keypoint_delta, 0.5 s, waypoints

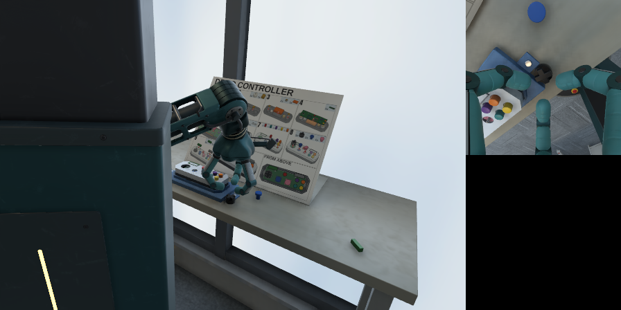R 16 339 591, 0 100 0, -31 0 -95, 33, tips 0 -25 136, 21 12 137, -21 12 136. Base. Camera 376, 2 38 92, 100 -6 0

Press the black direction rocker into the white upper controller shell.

R500516501503501494500501504t500500500i500500500m500500500 B500500499
